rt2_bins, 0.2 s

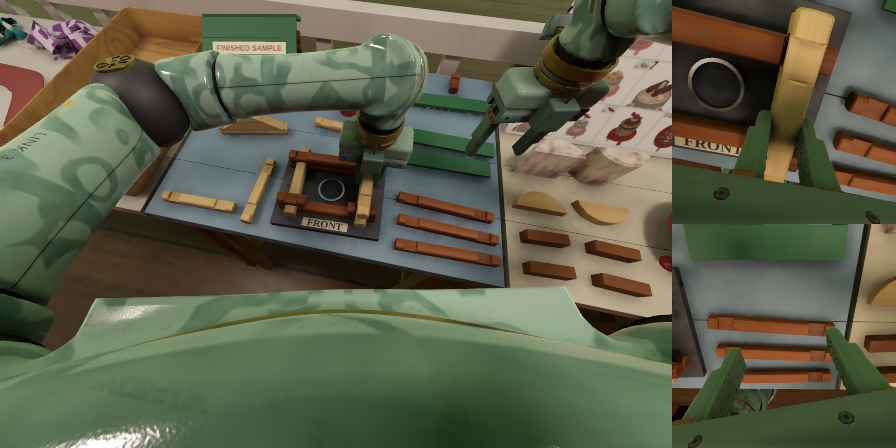R 399 -280 1011, -1 0 -100, 1 -100 0, 72. L 397 -72 928, 0 0 -100, -20 -98 0, 23. Base. Camera 134 -2 1324, 39 -1 -92, -3 -100 0

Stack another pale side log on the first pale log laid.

0 128 128 128 128 128 128 88 128 128 119 128 127 129 255 128 128 128
